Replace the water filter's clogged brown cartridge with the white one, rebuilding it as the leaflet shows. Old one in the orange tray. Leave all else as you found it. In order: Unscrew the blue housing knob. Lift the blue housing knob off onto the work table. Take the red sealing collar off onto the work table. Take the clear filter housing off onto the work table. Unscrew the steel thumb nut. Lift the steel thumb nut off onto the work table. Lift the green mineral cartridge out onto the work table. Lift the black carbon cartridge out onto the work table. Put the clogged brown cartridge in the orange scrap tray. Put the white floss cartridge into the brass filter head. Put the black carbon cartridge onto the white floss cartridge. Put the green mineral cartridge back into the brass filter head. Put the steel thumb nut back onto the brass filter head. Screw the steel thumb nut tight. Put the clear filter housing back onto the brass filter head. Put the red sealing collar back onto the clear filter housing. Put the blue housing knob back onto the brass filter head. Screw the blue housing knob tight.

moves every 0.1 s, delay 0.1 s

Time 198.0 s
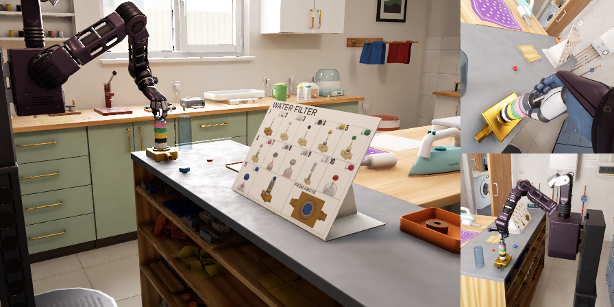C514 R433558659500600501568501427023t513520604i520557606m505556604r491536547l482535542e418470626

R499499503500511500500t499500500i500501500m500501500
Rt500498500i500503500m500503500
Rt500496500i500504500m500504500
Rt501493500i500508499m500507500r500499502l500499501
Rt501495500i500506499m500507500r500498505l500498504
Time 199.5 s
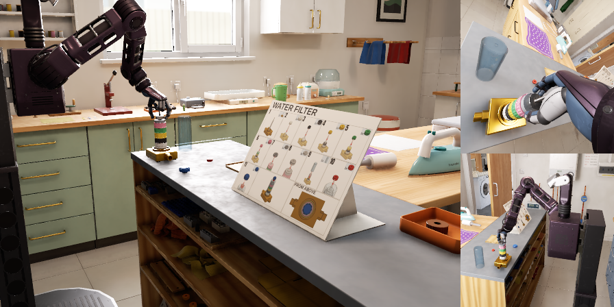C514 R433558660499600499599501510040t513513604i520565606m505566605r491534555l482533550e423471608

R500499500501446500500e524546426
R500500500501446500500e516550429
R500500500500446500500e506542442
R500500500500448500500e499525460
R499500501500452500500
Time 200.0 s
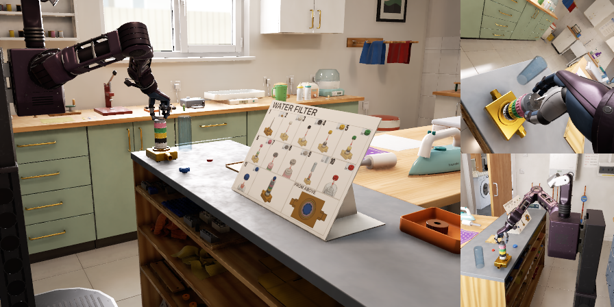C514 R433558659500600498549501587040t513513604i520565606m505566605r491533556l482533550e430490577

R500499502501458500500
R501499502501462500500e501512493
R501499502501462500500e506533493
R499500500500458500500e508540497
R499500499500454500500t500508500i500491499m500492500
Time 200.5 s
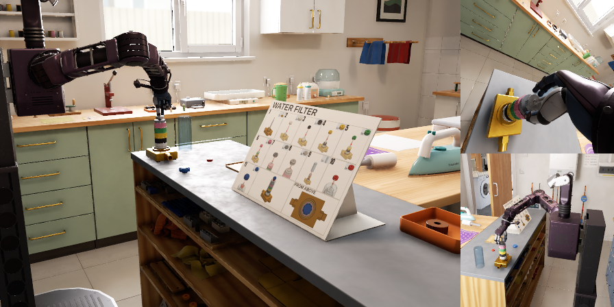C514 R434558660500600499480501598040t513513604i520565606m505566605r491533556l482533550e431499574

R498500501500449500500t500503500i499498500m500499500
R498500502500449500500t500501500i500498500m500499500
R498500502500457500500t500503500i500495500m500495500
R498499500500468500500t500499500i500495500m500495500e504503523
R498499500500483500500i500494500m500495500
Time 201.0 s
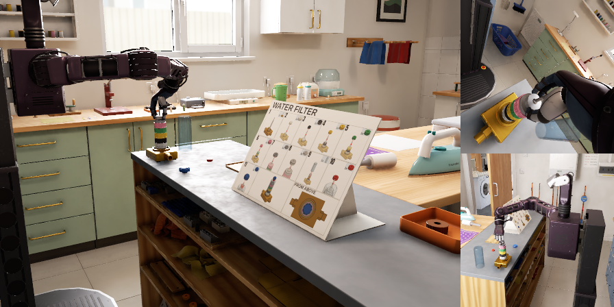C514 R433558660500600500418500557028t513517604i520558605m505559605r491533556l482533550e435507587

R498499500500498499500t500501500i500499500
R499500500500514499500t501508499i499496499m500498499r500500499
R500500499500528499500t501511498i499495498m500497498r500500497l501500498
R499500500500541500500m500497499e493490469
R498500500500549500500i499494498m500497499
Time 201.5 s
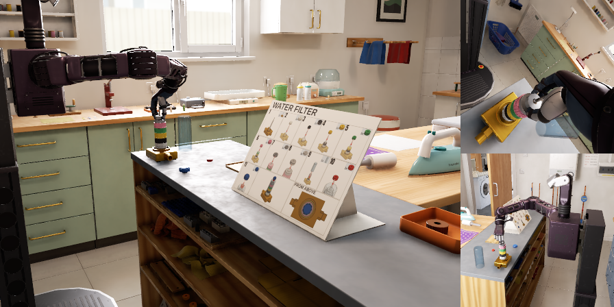C514 R434558660501600499438501579025t511520604i520557605m505557604r491533553l482533548e434505580

R498499500500548500500t503510498i499493498m500496499r500500498l501500498
R498499500501545500500t503511498m500495499r500500498
R498500500501543500500t504513497i499492498m500494498r500500498l500500498
R497500500500541500500t504514497i499491498r500500498l500500498
R497500500500541500500r500500498
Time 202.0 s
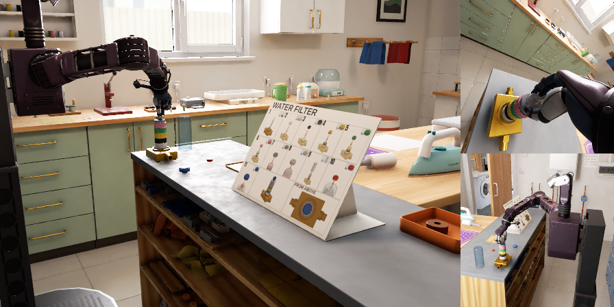C514 R434558660500600499512501599024t511520604i520557605m505556604r492533551l482533546e430497573

R497500501500545500500r500500498l500501498
R497500501500550500500
R498500501500553499500
R497500502500554499500t506513497r500501499l500501499e506484545
R497499502500548499500e500468550
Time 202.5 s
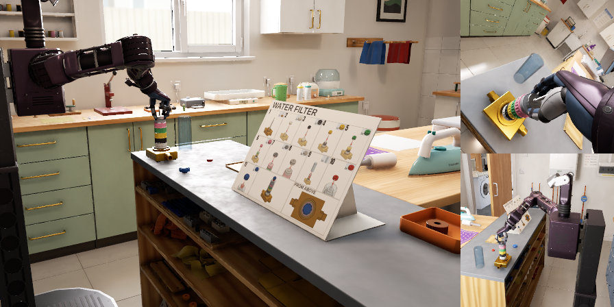C514 R434558660499600500583501555023t510521604i521556605m505557604r492533549l482534544e433495584

R497499502500538499500e495464546
R498499501500523499500e494476530
Rt507513497r500501499l500501500
R498499501499502500500
hold
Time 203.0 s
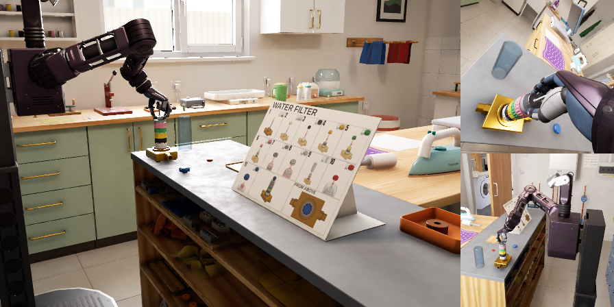C514 R434558659500600500598500522024t512520604i521557605m505556604r492535547l482535543e431485596

hold
Ri498490497r499501499
Rt506515496m500493498
Rt506524492i497485495m500489496r500501500
R497499502500501500500t507525491e497493504
R497499502500509500500t507527491i498483495m500487495e494486515
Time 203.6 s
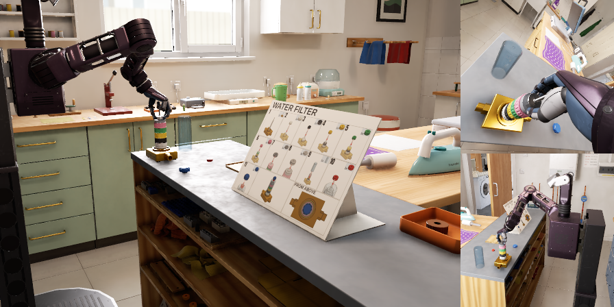C514 R434558659499600500598501521023t512521604i520557605m505556604r492536547l482535543e431484597

R497499503500519500500e491481526
R497499503500526500500i498482494e488479533
R497500503500527500500e484478535
R498500503499527499500e483480534
R498500503499527500500e482482533
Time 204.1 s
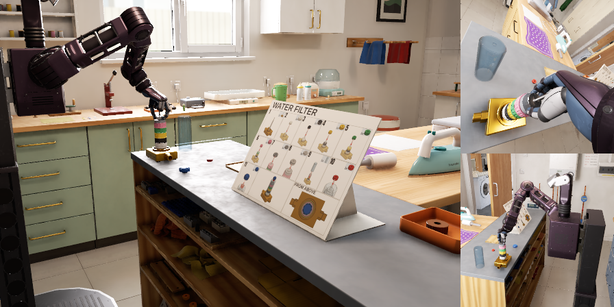C514 R434558659500600500598500480022t512521604i521556605m505556605r492536547l482535543e425474612

R498499503500528500500e481484531
R498499502500528500500e484489527
R498499503500519500500
R498499503500508500500
hold
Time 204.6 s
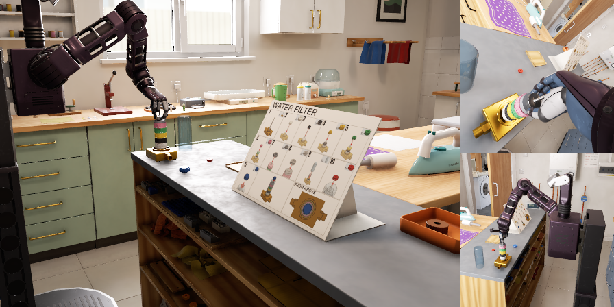C514 R433558659499600500585501447022t511522604i521556605m505556605r492536547l482535543e419470622

hold
Rt509526490
R499499503500502500500
R498499503500508500500
R498499503500513500500
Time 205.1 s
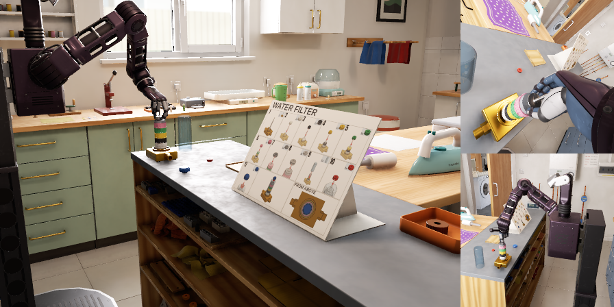C514 R433558659499600500582501443022t512521604i521556606m505556605r492536547l482535543e419470623

R499500503500516500500
R499499503500516500500e495500511
R499499503500511499500
hold
R499499503500501500500
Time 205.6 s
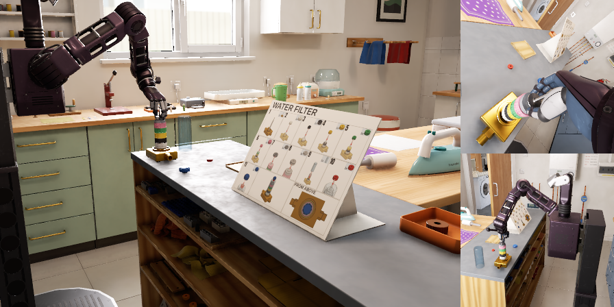C514 R433558659500600500569500427022t512521604i521556606m505556605r492536547l482535543e418470626

hold
hold
Rt507520494i497486496m499490496
Rt503507499i499495499m500496499
R499499503500499500500t500499500i500501500m500501500
Rt500497500i500503500m500503500
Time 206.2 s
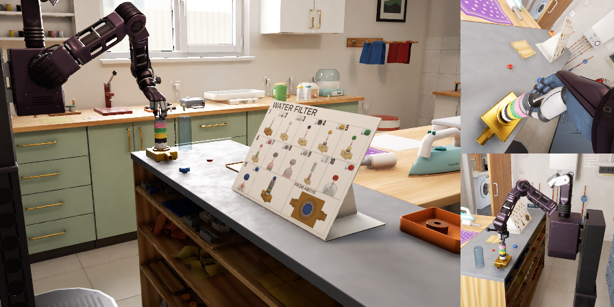C514 R433558659500600500569500427024t512521604i521557606m505557605r492536547l482535543e418470626

Rt500495500i500505500m500505500
Rt501492500i499507500m500508500r500500501l500499503
Rt501495500m500507500r500498505
Rt501498500i499502500m500503500r500499504l500499503
Ri499500499
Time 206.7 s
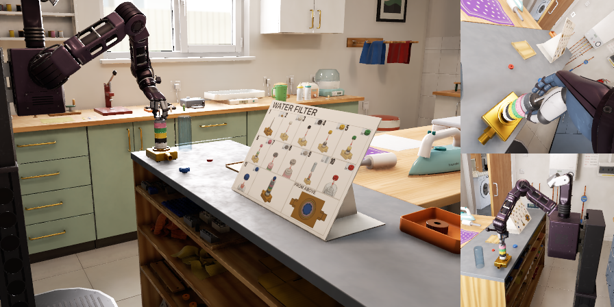C514 R433558660500600500569500428040t512513604i521565606m505566605r492535550l481534546e418470626

R499493500t500498500i499502499m500502500r500498503l501498503
R500482502500498500500m500502500r500498503e492487495
R502476506500494500500t500489500i500511500m500510500l501499502e489483495
R505477512500488499500t500485500i500515500m500515500r500500501l500500501
R508485517500484499500t500487500m500512500r500501501l500500501
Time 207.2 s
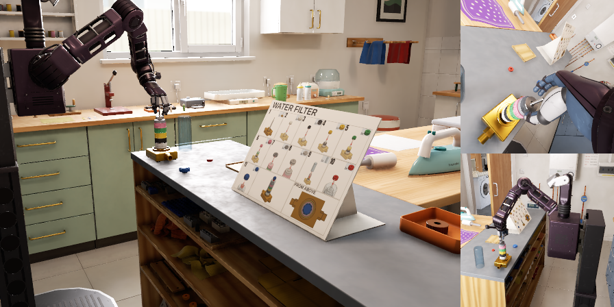C514 R434552661500600500573501432052t512507605i520572605m505572606r492533554l482532549e415465625

R511493520500481500500
R512499521500481500500r500501501
R511501521500480500500
R510501521500480499500
R510501520500480500500
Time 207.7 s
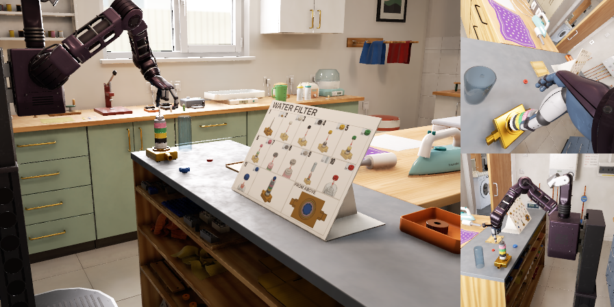C514 R440549671499600500592500460072t512497605i520581605m505581605r492534555l482532550e416467625

R511500520500480500500e510511496
R511500520500481500500e513514494
R511500520501481499500e515517492
R511501520501480499500e512516494
R510501520500480500500e511516494
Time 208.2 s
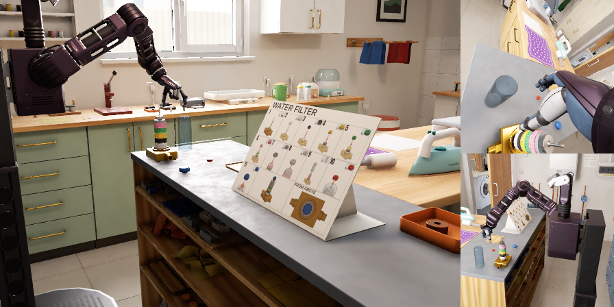C514 R447550682500600500600500494072t512497605i520581605m505581605r492534555l482532550e422474623

R510500520500481500500e512518495
R510503520501481500500
R510510519501481499500
R508517515501485499500
R504522509500491500500
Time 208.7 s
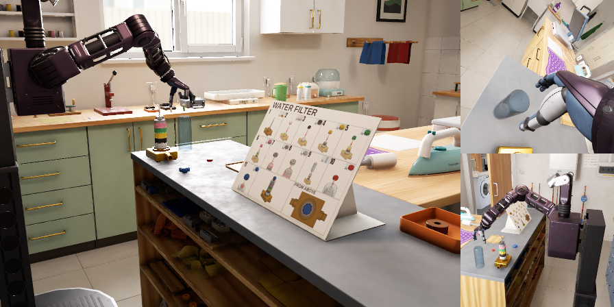C514 R453552691500600500596500528072t512497605i520581605m505581605r492534555l482532550e426483622

R500519504500496500500
R498510502
hold
hold
hold
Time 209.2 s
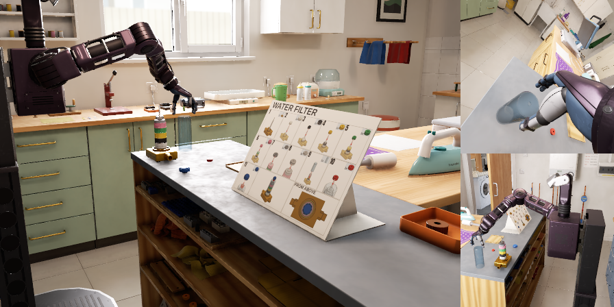C514 R453559693500600500594500533072t512497605i520581605m505581605r492534555l482532550e427487623

R499507500
R499515500t500506500i500493500m500494500e505515499
R499518500t500512500i500487500m500488500e506519499
R500515500t500511500i500488500m500488500
R499509500t500504500i500494500m500495500
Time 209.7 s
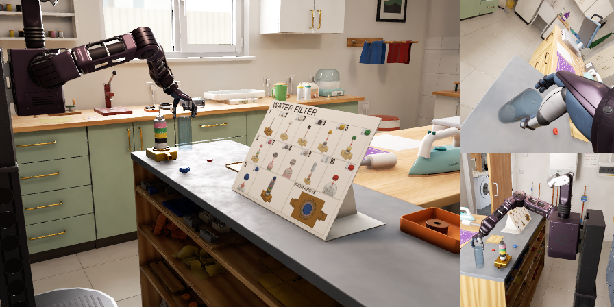C514 R454564693500600500594500533055t512505605i520572605m505573606r492534555l482532550e429492623

Rt500501500i500499500m500500499
Rt501509500i500496500m500497499r500500499l500501499
Rt501518499i499492500m500493499r500500497l501500498
R499498501t502523498i499489500m500490499l501500498
R499489501i499489499l501500498
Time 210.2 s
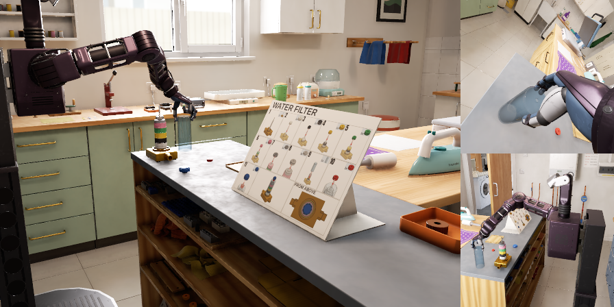C514 R454566693500600500594500533052t512507605i520571605m505570605r492534554l482533548e429493623

R499477501t502522497i499487499m500489498r500500498l500500498
R498464500500499500500t501522497r500500498l500500498
R497455499500498500500m500490498r500500498l500500498e495475490
R496449496500496500500r500500498e494472486
R493447492500495500500r500500498l500501498e493471481
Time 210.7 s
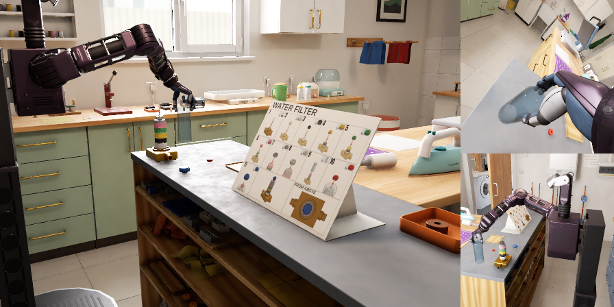C514 R454550693500600500594500535051t512507605i520571605m505570605r492534551l482533546e427483619

R489450485500493500500e494473474
R486452478500493500500r500501498
R482456472500492500500
R480459468500492500500
R478461467500491500500
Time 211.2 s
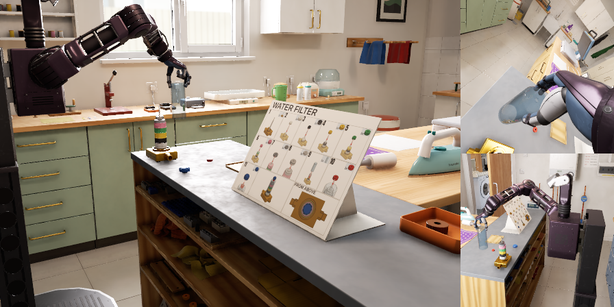C514 R447526683500600501589499546051t512507605i520571605m505570605r492534548l482534544e424471601

R478462466499492500500r499501499l500501499e489485459
R478463466499492500500e487487459
R478465466499491500500e484487460
R480478470500491500500e485491463
R483494475500493501500e490498470
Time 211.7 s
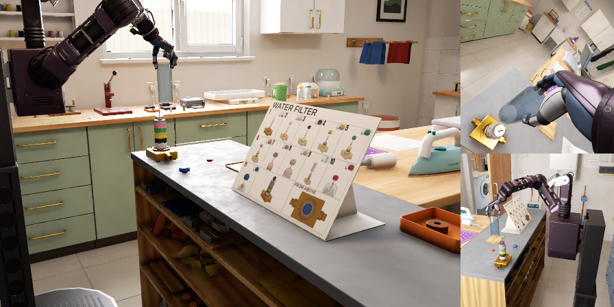C514 R437508665501600501581499559051t512507605i520571605m505570605r491535547l482535543e417465581

R490513485499496501500
R496527495499498501500
R499531502
R500526502
R499514501
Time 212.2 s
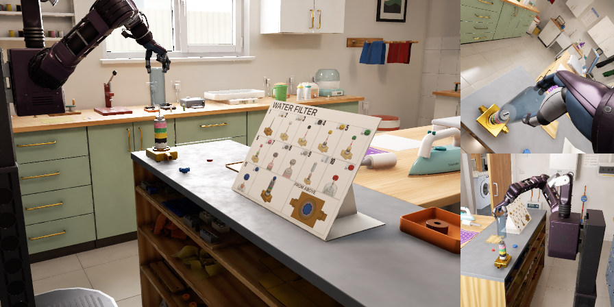C514 R433517660500600500577500564051t512507605i520571605m505570605r491535547l482535543e419469577

hold
hold
hold
hold
hold
hold
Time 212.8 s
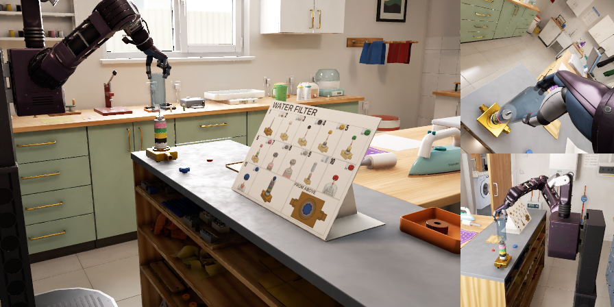C514 R434520660500600500577500564051t512507605i520571605m505570605r491535547l482535543e420469577

R499499501
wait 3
R500502500
R501505499501500500500
R500509499
R499512500
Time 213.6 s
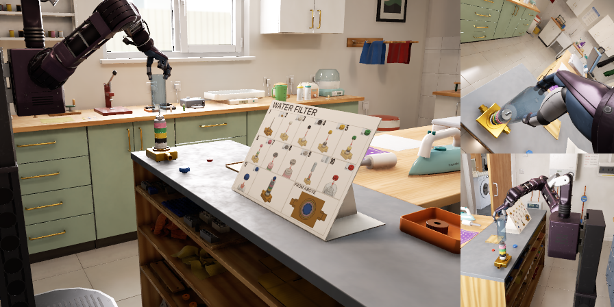C514 R434522659500600501577500564051t512507605i520571605m505570605r491535547l482535543e420471576

R499519501
R499526501
R499531501
R499533501
R499534501
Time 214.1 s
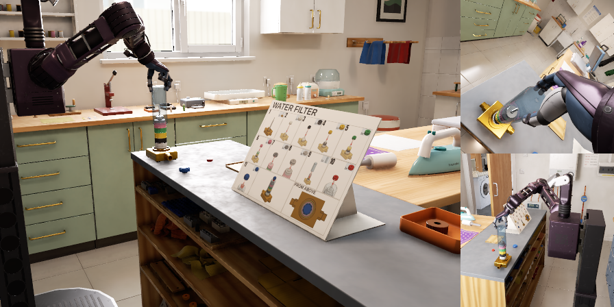C514 R434535659500600501577500564051t512507605i520571605m505570605r491535547l482535543e424476578

R499533500
R499529500
R499524500
R498515501
hold
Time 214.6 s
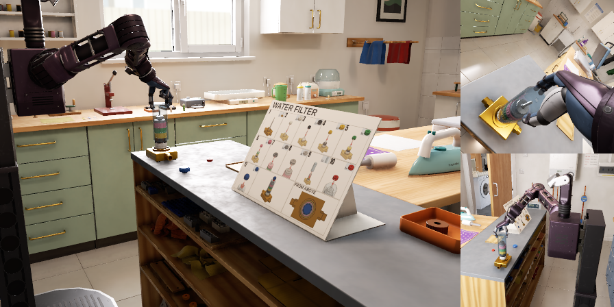C514 R434549659499600501577500564051t512507605i520571605m505570605r491535547l482535543e428484580

hold
hold
hold
R499501500
R499503500
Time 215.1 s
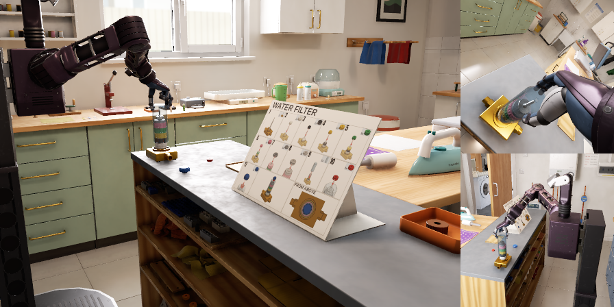C514 R434549659500600501577500564051t512507605i520571605m505570605r491535547l482535543e429484580

R498506500
R498508500
R499509500e501503502
R499508501e501502502
R499505501e501502501
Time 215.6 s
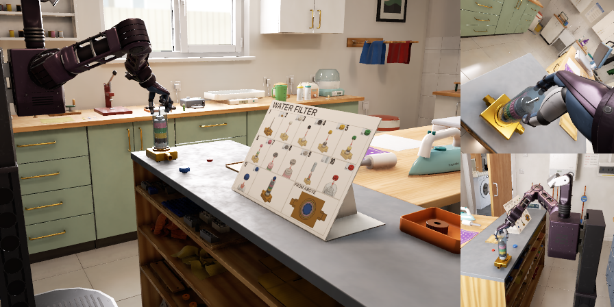C514 R434553659500600501577500564051t512507605i520571605m505570605r491535547l482535543e429486581

hold
hold
hold
R498501500
R498502500
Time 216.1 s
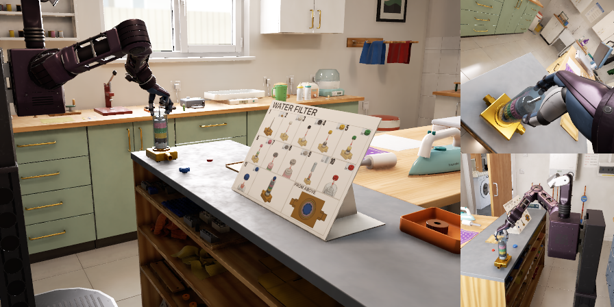C514 R434554659500600501577500564051t512507605i520571605m505570605r491535547l482535543e430486581

R499504500
R499505501
R499505501
R499504501
R499503500
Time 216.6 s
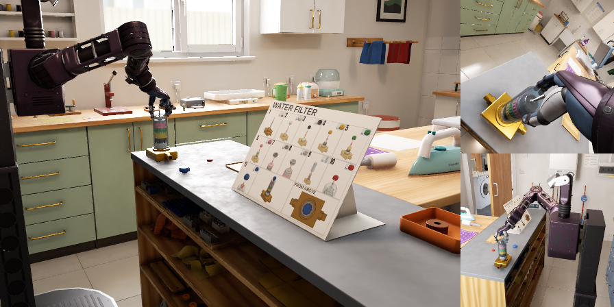C514 R434557659500600501577500564051t512507605i520571605m505570605r491535547l482535543e430488582

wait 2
Rt502522497m500490499r500501500
Rt502517498i499490499m500493499
R499499501500499499500t501506500i500497500m500497500r500500499
Rt500499500i500501500m500501500r500499500
Rt499497500i500503500m500503500
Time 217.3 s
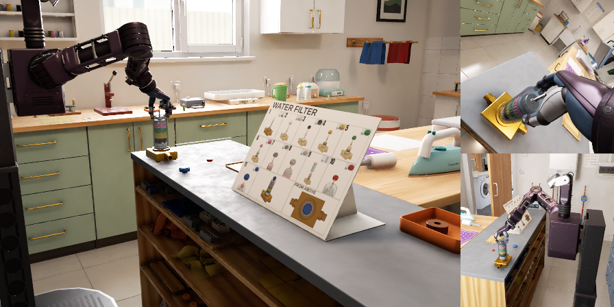C514 R434557659500600501577499564052t513506605i520571605m505570606r491536547l482535543e430488582

Rt499496500i500505500m500505500
Rt500495500i500506500m500507500r500498502l500500502
Rt500497500i500504500m500505500r500499505l500499503
R498498500t500495500i500505500m500506500l500498505
R498489500i500504500r500500503l500499503
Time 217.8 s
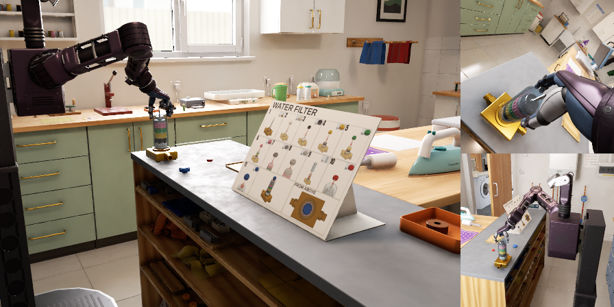C514 R434557659500600501577499564065t512501605i520578605m505578606r492534550l482534545e430488582

R499479500t500505500i500494500m500494500r500500504l501499504
R499469501t500511500i500489500m500489500
R500465500i500489500m500489500e489478493
R508469498500498500500t500509500i500490500m500489500e490484487
R518479496500497500500t500508500i500495500m500495500
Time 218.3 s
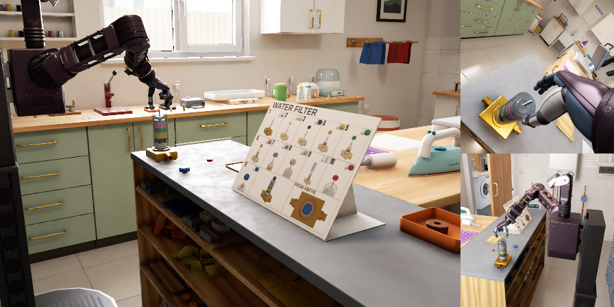C514 R435544659501600501576499565049t512508605i520569606m505569606r492534555l482533550e426480578

R528503493499496500500t500502500i500496500m500496500
R535524492499496500500t500503500i500498500
R537536492500497500500t500501499i500497499m500497499e509532491
R536538492500497500500t501509498i499494499m500495498r500500499l500500499e508531492
R535539491500497499500t500502500i499500500m500500499r500500501l500501500
